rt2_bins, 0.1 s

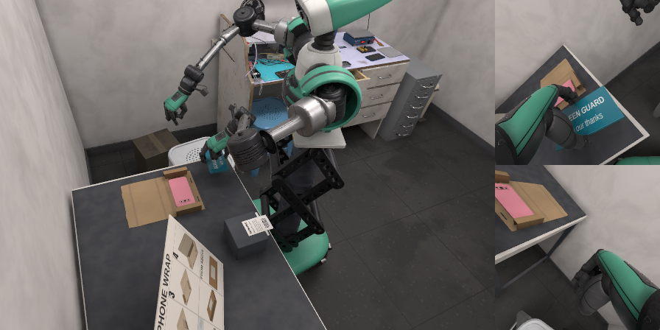R 528 -112 93, 0 0 -100, 78 62 0, 0, tips 21 44 80, 17 47 124, 6 43 75, -10 41 66, -22 38 59. L 355 77 75, -1 -2 -100, -96 -29 1, 68, tips 14 -6 124, 24 -88 125, 6 -90 125, -10 -40 60, -21 -40 54. Base. Camera 336 1066 995, -8 -72 -69, -100 3 9

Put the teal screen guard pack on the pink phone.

0 128 128 128 128 128 128 255 128 128 128 128 128 128 128 128 128 128 128 128 128 128 128 128 128 128 128 128 128 114 128 128 128 128 128 128 128 128 128 128 128 128 128 128 127 128 128 128
